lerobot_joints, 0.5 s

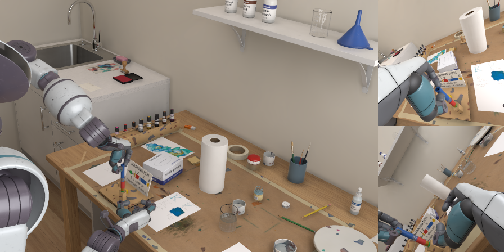R joints 14 5 -17 123 9 -21 83, 615 17 858, 53 85 -4, 85 -53 -5, 21, tips 24 29 133, 25 87 135, 8 55 93. L joints 134 43 -119 130 48 -85 121, 644 143 930, 8 0 -100, -89 -45 -7, 6, tips 25 -39 133, 26 -77 135, 9 -55 92. Torso joints 424. Base. Camera -171 -1099 1854, 61 66 -44, 75 -66 5
{"right_j1.pos": 13.8, "right_j2.pos": 5.0, "right_j3.pos": -17.3, "right_j4.pos": 122.9, "right_j5.pos": 8.7, "right_j6.pos": -21.3, "right_j7.pos": 83.2, "right_grip.pos": 18, "right_thumb_x.pos": 24.0, "right_thumb_y.pos": 29.3, "right_thumb_z.pos": 133.3, "right_index_x.pos": 25.3, "right_index_y.pos": 87.3, "right_index_z.pos": 134.9, "right_middle_x.pos": 8.4, "right_middle_y.pos": 54.6, "right_middle_z.pos": 92.9, "left_j1.pos": 133.6, "left_j2.pos": 43.0, "left_j3.pos": -119.3, "left_j4.pos": 129.6, "left_j5.pos": 48.1, "left_j6.pos": -85.5, "left_j7.pos": 120.7, "left_grip.pos": 5, "left_thumb_x.pos": 24.7, "left_thumb_y.pos": -39.3, "left_thumb_z.pos": 133.0, "left_index_x.pos": 26.3, "left_index_y.pos": -77.2, "left_index_z.pos": 135.2, "left_middle_x.pos": 8.9, "left_middle_y.pos": -54.6, "left_middle_z.pos": 92.5, "t1.pos": 423.9, "forward.pos": 0.0, "left.pos": 0.0, "turn_left.pos": 0.0}

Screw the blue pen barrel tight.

{"right_j1.pos": 13.9, "right_j2.pos": 5.1, "right_j3.pos": -17.3, "right_j4.pos": 123.1, "right_j5.pos": 8.8, "right_j6.pos": -21.5, "right_j7.pos": 83.2, "right_grip.pos": 18, "right_thumb_x.pos": 23.9, "right_thumb_y.pos": 29.2, "right_thumb_z.pos": 133.3, "right_index_x.pos": 25.3, "right_index_y.pos": 87.4, "right_index_z.pos": 134.9, "right_middle_x.pos": 8.4, "right_middle_y.pos": 54.7, "right_middle_z.pos": 92.8, "left_j1.pos": 133.1, "left_j2.pos": 39.6, "left_j3.pos": -118.1, "left_j4.pos": 127.9, "left_j5.pos": 53.1, "left_j6.pos": -92.1, "left_j7.pos": 128.3, "left_grip.pos": 5, "left_thumb_x.pos": 24.7, "left_thumb_y.pos": -39.5, "left_thumb_z.pos": 133.0, "left_index_x.pos": 26.6, "left_index_y.pos": -76.9, "left_index_z.pos": 134.6, "left_middle_x.pos": 8.9, "left_middle_y.pos": -54.7, "left_middle_z.pos": 91.8, "t1.pos": 422.1, "forward.pos": -0.1, "left.pos": 0.0, "turn_left.pos": 0.0}
